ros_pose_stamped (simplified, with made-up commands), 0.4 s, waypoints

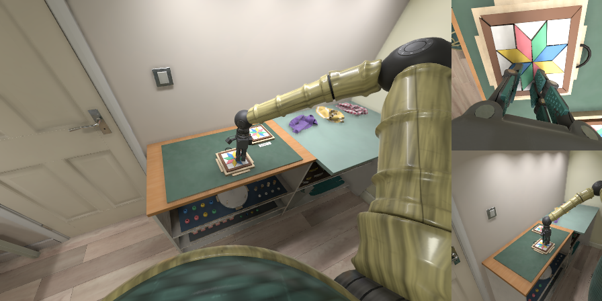R 702 -177 55, 0 0 -100, 99 -15 0, 26. Base. Camera 132 -13 642, 73 -10 -68, -14 -99 0
pose: {position: {x: 0.7020, y: -0.1774, z: 0.0550}, orientation: {x: 0.760, y: 0.650, z: 0.001, w: 0.001}}
gripper: {position: 0.0259}
base: {forward: 0.0000, left: 0.0000, turn_left: 0.000}

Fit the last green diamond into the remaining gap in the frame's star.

pose: {position: {x: 0.7019, y: -0.1777, z: 0.0766}, orientation: {x: 0.760, y: 0.650, z: 0.001, w: 0.001}}
gripper: {position: 0.0659}
